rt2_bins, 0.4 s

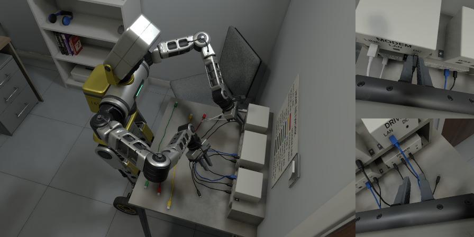R 479 -145 164, 59 -25 -76, -39 -92 0, 20. L 592 164 156, 65 0 -76, 0 -100 0, 11. Base. Camera 493 -755 1285, -16 59 -79, 96 27 1

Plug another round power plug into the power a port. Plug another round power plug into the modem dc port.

0 111 108 139 128 128 79 209 135 129 129 127 127 128 255 128 128 128
